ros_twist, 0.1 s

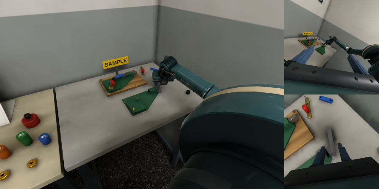R 491 -594 909, 43 -33 -84, -63 -78 -2, 40. L 396 58 1182, 13 -99 -7, -96 -15 24, 110. Base. Camera 90 -60 1366, 55 -54 -64, -70 -72 0

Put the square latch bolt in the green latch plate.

right_twist: {linear: {x: 0.036, y: -0.021, z: -0.059}, angular: {x: -0.06, y: 0.06, z: 0.01}}
right_gripper: {position: 0.040}
left_twist: {linear: {x: 0.000, y: 0.000, z: 0.000}, angular: {x: 0.00, y: 0.00, z: 0.00}}
left_gripper: {position: 0.110}
cmd_vel: {linear: {x: 0.000, y: 0.000}, angular: {z: 0.00}}
